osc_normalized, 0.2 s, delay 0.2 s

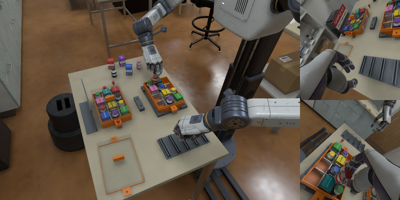R 402 -114 135, 0 4 -100, 0 100 4, 14, tips 16 30 125, 24 59 125, 6 59 126, -10 42 56, -22 42 51. L 472 275 153, 0 0 -100, -68 74 0, 23, tips 15 -28 124, 24 -66 126, 6 -66 125, -10 -41 66, -21 -39 59. Base. Camera 769 579 761, -30 -62 -72, -90 43 0

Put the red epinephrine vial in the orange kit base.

[0.044, 0.127, -0.049, 0.000, 0.000, 0.000, 1.00, 0.000, 0.000, 0.000, 0.000, 0.000, 0.000, 0.000, 0.000, 0.000, 0.000, 0.000, 0.000, 0.000, 0.000, 0.000, 0.000, 0.000, 0.000, 0.000, 0.000, 0.000, 0.52, 0.000, 0.000, 0.000, 0.000, 0.000, 0.000, 0.000, 0.000, 0.000, 0.000, 0.000, 0.000, 0.000, 0.000, 0.000, 0.000, 0.000, 0.000]
